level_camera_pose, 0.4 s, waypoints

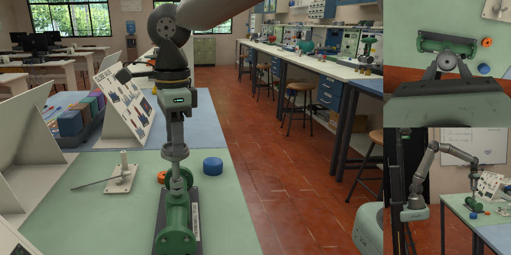R -39 230 513, 0 100 0, -25 0 97, 51. Camera 428, -1 36 93, 100 2 0
R490558378500600500475500597051

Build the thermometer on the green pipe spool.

R490558378500600500514500599042
